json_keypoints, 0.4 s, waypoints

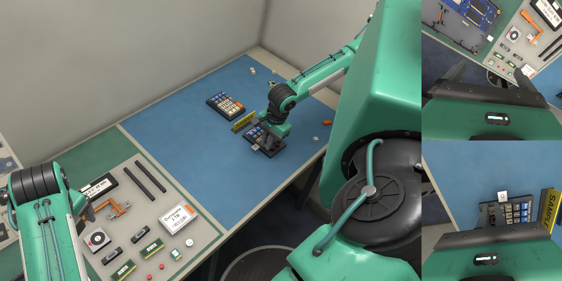R 280 -311 46, 3 8 -100, 91 -41 0, 14. L 560 309 257, 0 0 -100, 0 -100 0, 110. Base. Camera 214 486 943, 21 -62 -76, -92 -39 6
{"right": {"points": [276.1, -321.0, 166.0, 264.5, -304.0, 46.6, 295.7, -317.9, 46.4]}, "left": {"points": [560.3, 309.6, 376.7, 560.0, 244.5, 256.7, 560.0, 374.5, 256.6]}, "base": [0.0, 0.0, 0.000]}

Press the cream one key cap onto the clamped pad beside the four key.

{"right": {"points": [276.0, -321.1, 164.4, 257.6, -301.1, 44.9, 302.5, -321.1, 44.8]}, "left": {"points": [560.3, 309.7, 376.6, 560.0, 244.6, 256.6, 560.0, 374.6, 256.6]}}
